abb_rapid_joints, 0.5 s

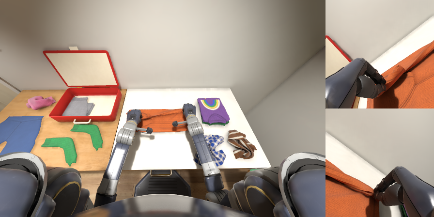R joints -9 -3 0 92 -23 -23 24, 543 -153 793, 51 0 -86, 86 0 51, 0, tips 15 40 125, 21 49 125, 6 49 127, -13 47 122, -28 49 109. L joints -3 -14 -8 109 -18 -36 18, 470 150 816, 40 0 -92, -92 -1 -40, 0, tips 16 -38 125, 22 -50 126, 5 -49 126, -12 -47 121, -27 -49 109. Torso joints 579. Base. Head 0 54. Camera 105 0 1430, 58 0 -81, 0 -100 0
T_ROB_R: MoveAbsJ [-9.1,-3.5,-0.2,92.0,-22.5,-22.6,24.3], vmax, fine, tool0;
T_ROB_R: g_MoveTo 0.0;
T_ROB_R: Set_thumb [14.9,39.9,125.0];
T_ROB_R: Set_index [21.2,49.5,125.4];
T_ROB_R: Set_middle [6.4,49.1,126.6];
T_ROB_R: Set_ring [-12.5,47.2,121.9];
T_ROB_R: Set_little [-27.6,48.6,109.4];
T_ROB_L: MoveAbsJ [-3.1,-13.8,-7.7,109.1,-17.7,-36.2,18.3], vmax, fine, tool0;
T_ROB_L: g_MoveTo 0.0;
T_ROB_L: Set_thumb [15.6,-37.9,125.2];
T_ROB_L: Set_index [21.7,-50.4,125.7];
T_ROB_L: Set_middle [5.4,-48.8,126.2];
T_ROB_L: Set_ring [-12.5,-47.3,121.5];
T_ROB_L: Set_little [-27.2,-48.9,108.8];
Set_torso [578.6];
Set_base [0.0,0.0,0.0];
Set_head [0.1,54.4];

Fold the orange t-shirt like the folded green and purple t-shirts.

T_ROB_R: MoveAbsJ [-8.3,-5.0,-1.3,91.0,-29.6,-18.5,31.3], vmax, fine, tool0;
T_ROB_R: Set_thumb [20.5,79.3,102.8];
T_ROB_R: Set_index [18.5,27.4,114.7];
T_ROB_R: Set_middle [4.8,36.2,119.3];
T_ROB_R: Set_ring [-12.5,47.7,121.8];
T_ROB_R: Set_little [-27.7,48.6,109.4];
T_ROB_L: MoveAbsJ [-2.1,-17.2,-8.4,106.9,-21.3,-29.5,21.5], vmax, fine, tool0;
T_ROB_L: Set_thumb [19.9,-77.9,102.7];
T_ROB_L: Set_index [18.7,-27.3,113.6];
T_ROB_L: Set_middle [4.8,-36.7,119.3];
T_ROB_L: Set_ring [-12.4,-48.1,122.0];
T_ROB_L: Set_little [-27.2,-49.7,108.7];
Set_head [0.2,54.4];
